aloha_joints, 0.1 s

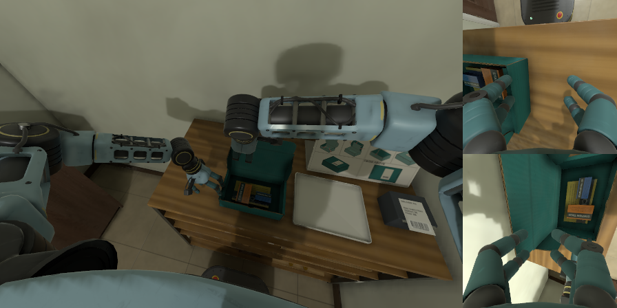R joints 100 7 -101 99 71 -80 -85, 473 55 1131, 46 -1 -89, -89 1 -46, 33, tips 19 -25 131, 19 25 131, -19 25 131, -19 -25 131. L joints 74 56 -109 106 83 -48 -41, 406 174 923, 0 -31 -95, 2 95 -31, 81, tips 19 48 131, 19 -49 131, -19 -49 131, -19 48 131. Torso joints 852. Base. Camera 122 19 1545, 59 14 -79, 23 -97 0
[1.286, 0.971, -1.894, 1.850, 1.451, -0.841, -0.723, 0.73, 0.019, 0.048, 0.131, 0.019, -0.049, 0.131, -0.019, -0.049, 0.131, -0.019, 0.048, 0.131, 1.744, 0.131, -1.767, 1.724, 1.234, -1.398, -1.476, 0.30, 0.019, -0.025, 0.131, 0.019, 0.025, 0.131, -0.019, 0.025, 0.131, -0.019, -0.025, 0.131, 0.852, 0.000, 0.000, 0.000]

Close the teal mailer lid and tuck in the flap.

[1.284, 0.936, -1.909, 1.830, 1.413, -0.861, -0.679, 0.59, 0.019, 0.048, 0.131, 0.019, -0.039, 0.133, -0.019, -0.041, 0.132, -0.019, 0.048, 0.131, 1.751, 0.104, -1.757, 1.601, 1.222, -1.372, -1.566, 0.29, 0.019, -0.022, 0.131, 0.019, 0.023, 0.131, -0.019, 0.022, 0.131, -0.019, -0.022, 0.131, 0.851, 0.000, 0.000, 0.000]
